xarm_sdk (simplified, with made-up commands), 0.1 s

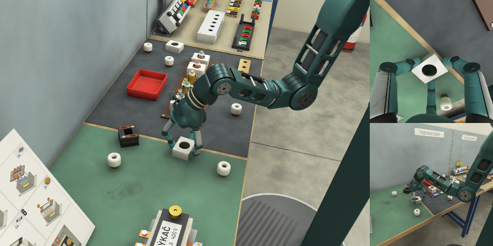R 325 310 25, 0 0 -100, -79 -61 0, 57, tips 0 -37 153, 31 18 152, -33 19 152. Base. Camera -99 992 749, 42 -66 -62, -81 -59 8
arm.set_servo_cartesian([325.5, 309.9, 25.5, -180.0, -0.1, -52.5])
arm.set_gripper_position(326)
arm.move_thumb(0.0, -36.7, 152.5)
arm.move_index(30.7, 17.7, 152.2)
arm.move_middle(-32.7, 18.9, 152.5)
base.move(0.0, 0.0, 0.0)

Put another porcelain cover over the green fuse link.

arm.set_servo_cartesian([325.5, 310.1, 25.6, -180.0, -0.1, -52.5])
arm.set_gripper_position(221)
arm.move_thumb(0.0, -25.7, 149.5)
arm.move_index(18.7, 10.7, 148.2)
arm.move_middle(-18.7, 10.9, 148.5)
base.move(-0.1, 0.0, 0.0)
